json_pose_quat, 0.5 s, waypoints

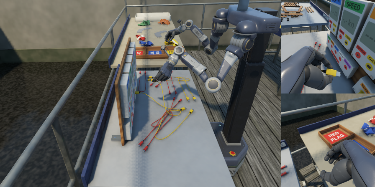R 456 -465 247, 49 37 -79, 64 -77 4, 26, tips 15 26 124, 21 67 126, 4 67 125, -12 68 122, -28 70 109. L 596 251 213, 67 -2 -74, -8 -100 -4, 2, tips 10 -35 123, 20 -59 125, 7 -45 63, -10 -42 56, -22 -42 51. Base. Camera 624 1380 809, 5 -85 -53, -100 -4 -3
{"right": {"position": [0.456, -0.465, 0.247], "rotation": [0.093, -0.887, -0.326, -0.312], "gripper": 0.026, "thumb": [0.015, 0.026, 0.124], "index": [0.021, 0.067, 0.126], "middle": [0.004, 0.067, 0.125], "ring": [-0.012, 0.068, 0.122], "little": [-0.028, 0.070, 0.109]}, "left": {"position": [0.596, 0.251, 0.213], "rotation": [0.004, -0.933, 0.042, -0.357], "gripper": 0.002, "thumb": [0.010, -0.035, 0.123], "index": [0.020, -0.059, 0.125], "middle": [0.007, -0.045, 0.063], "ring": [-0.010, -0.042, 0.056], "little": [-0.022, -0.042, 0.051]}, "base": [0.000, 0.000, 0.000]}

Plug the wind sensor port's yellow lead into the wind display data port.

{"right": {"rotation": [0.093, -0.887, -0.327, -0.312], "index": [0.021, 0.066, 0.125], "middle": [0.004, 0.068, 0.125], "little": [-0.028, 0.071, 0.109]}, "left": {"position": [0.663, 0.231, 0.210], "rotation": [0.023, -0.936, -0.003, -0.352], "gripper": 0.000, "thumb": [0.018, -0.058, 0.114], "index": [0.020, -0.036, 0.114], "little": [-0.022, -0.041, 0.052]}}
